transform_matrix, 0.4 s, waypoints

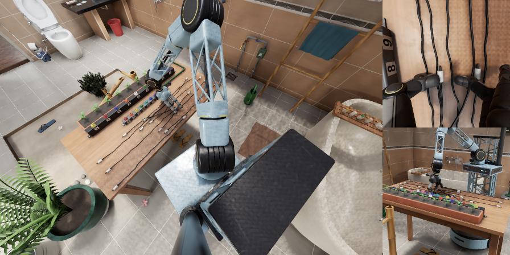R 654 -115 15, -4 -24 -97, -99 -15 8, 30, tips 0 -26 154, 30 120 161, 0 27 160, -30 121 160. Base. Camera -8 163 830, 39 -30 -87, -61 -79 0
matrix: 0.167 -0.985 -0.037 0.654 -0.959 -0.154 -0.237 -0.115 0.228 0.075 -0.971 0.015; gripper: 0.030; thumb: 0.000 -0.026 0.154; index: 0.030 0.120 0.161; middle: 0.000 0.027 0.160; ring: -0.030 0.121 0.160
base: 0.000 0.000 0.000

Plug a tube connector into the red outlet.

matrix: 0.165 -0.985 -0.041 0.654 -0.959 -0.151 -0.239 -0.115 0.229 0.079 -0.970 0.014; gripper: 0.050; thumb: 0.000 -0.037 0.158; index: 0.030 0.126 0.155; middle: 0.000 0.035 0.160; ring: -0.030 0.125 0.157
